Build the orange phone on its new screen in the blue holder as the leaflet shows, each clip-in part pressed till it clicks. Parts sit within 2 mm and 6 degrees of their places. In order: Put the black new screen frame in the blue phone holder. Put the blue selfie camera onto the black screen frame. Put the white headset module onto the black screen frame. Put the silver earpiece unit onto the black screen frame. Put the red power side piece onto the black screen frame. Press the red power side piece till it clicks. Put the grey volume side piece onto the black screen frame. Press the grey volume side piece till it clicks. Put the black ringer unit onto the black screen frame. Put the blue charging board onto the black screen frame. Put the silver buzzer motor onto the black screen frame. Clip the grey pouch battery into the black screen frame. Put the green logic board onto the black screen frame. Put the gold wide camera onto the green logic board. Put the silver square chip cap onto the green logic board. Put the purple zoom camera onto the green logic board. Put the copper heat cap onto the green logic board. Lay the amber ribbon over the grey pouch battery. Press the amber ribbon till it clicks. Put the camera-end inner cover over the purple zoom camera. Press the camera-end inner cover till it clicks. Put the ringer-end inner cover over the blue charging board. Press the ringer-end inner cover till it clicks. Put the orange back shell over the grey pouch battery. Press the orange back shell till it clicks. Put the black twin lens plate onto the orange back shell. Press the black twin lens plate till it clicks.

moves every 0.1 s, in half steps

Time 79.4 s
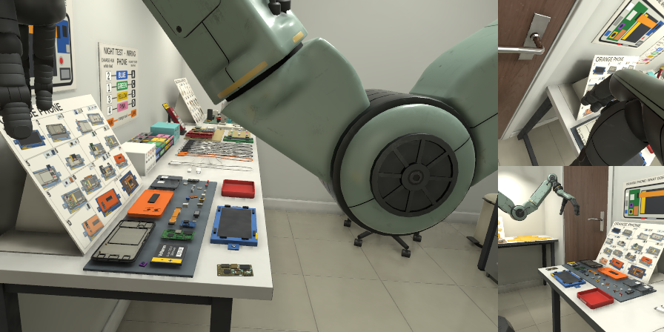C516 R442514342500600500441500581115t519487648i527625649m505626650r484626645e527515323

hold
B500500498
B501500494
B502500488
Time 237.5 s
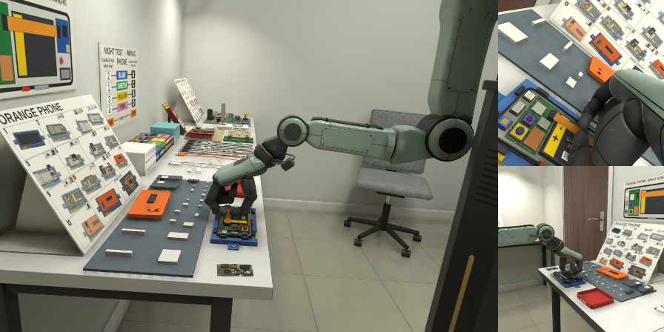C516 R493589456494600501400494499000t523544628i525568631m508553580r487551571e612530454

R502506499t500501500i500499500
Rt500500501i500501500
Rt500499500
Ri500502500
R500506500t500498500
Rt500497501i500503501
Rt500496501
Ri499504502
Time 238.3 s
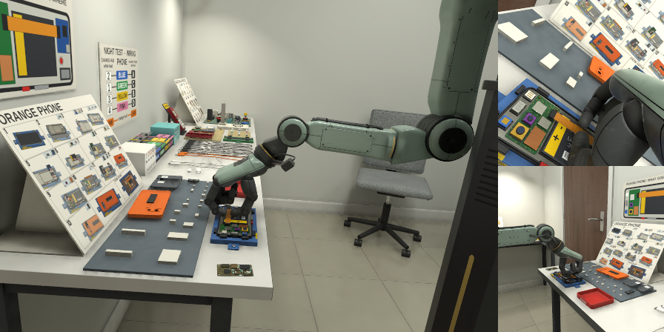C516 R493590456494600501400494499000t522543628i525570630m508553580r487551571e612530454

R503496501t500496502
R500490500501502497500i499504502
R498492501501512493500t500500501m500500501r500500501
R496494500499522489500i500499499m500499505r500499505
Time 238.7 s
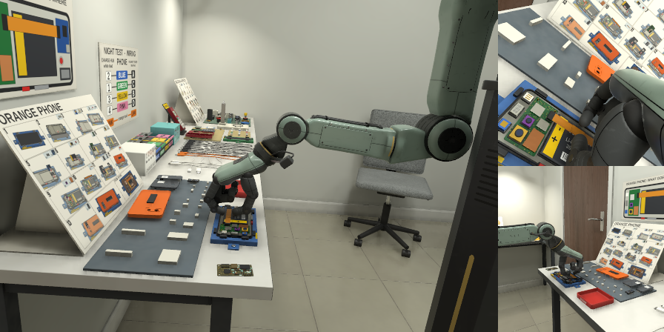C516 R493589456497600501400497503006t522539629i524574632m508553581r487551571e611530454

R496498500498516492500t500502499m500499506r500499506
Rm500500506r500499506
R502500499500502500500m500500503r500499504
Rm500500503
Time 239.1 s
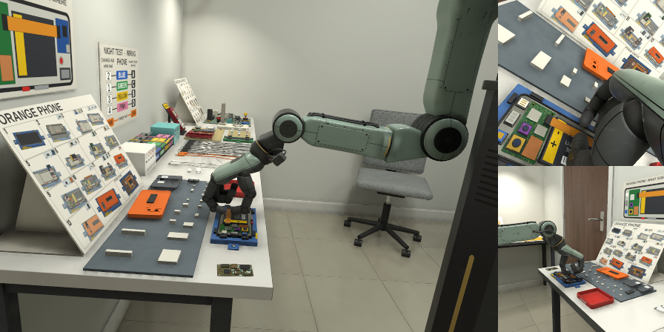C516 R493588456500600500401500510003t523541629i524572631m508553587r487549578e609530454

hold
Ri500498500r500500501
Rt500504500i501495500
Ri501495500
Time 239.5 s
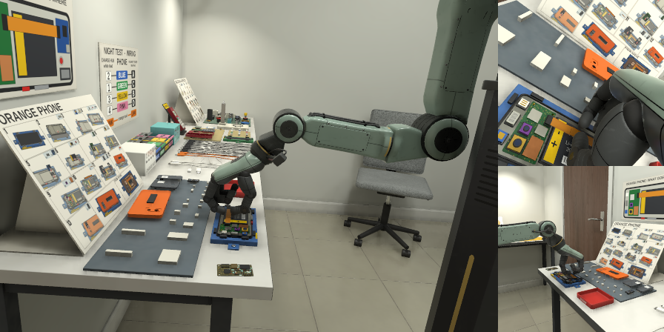C516 R493588456500600500401500510000t523543628i525569631m508552589r487549580e610530454

Rt500504500i501495500
Rt499503500i500495500
Rt500503500i500495500
Rt500503500
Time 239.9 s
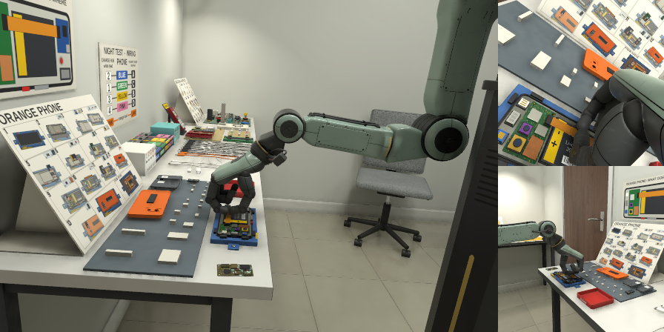C516 R493588456500600500401500510000t522547629i525564631m508552589r487549580e610530454

R500508500t500504500
R500516500500498500500t500501499i500497498
R502518499t500501499m500500497r500500497
R502520499t501504497i501495498m500500496r500500496
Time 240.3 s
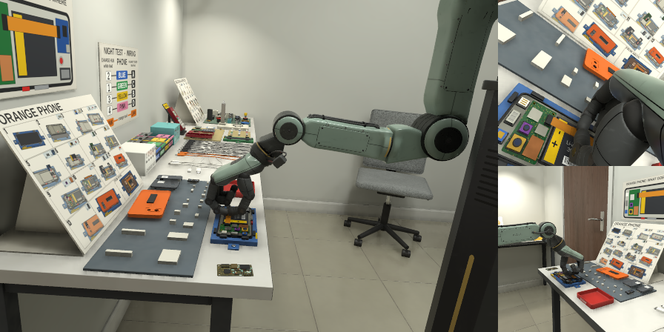C516 R493589456499600500400499510000t522547628i525562629m508552588r487549578e609530454

R503522498t502511495i502490495
R503524498t503517491i503485491m500500496r500500497
Rm500500496r500500497
Rm500500496r500500497
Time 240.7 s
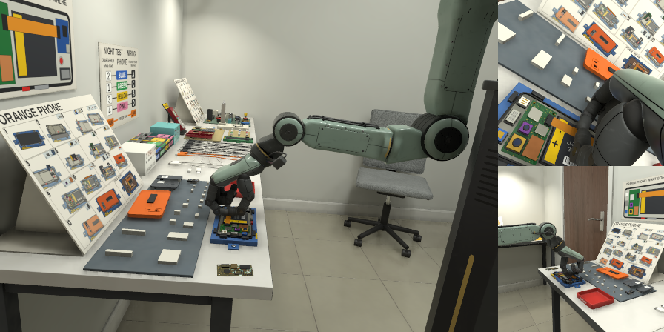C516 R492590456499600500400499510000t522548627i526561628m508553583r487549574e609530454

Ri503485492m500500496r500501497
Rm500500496r500501497
Rr500500497
R504508500t502512495i502490495m500500501r500499501
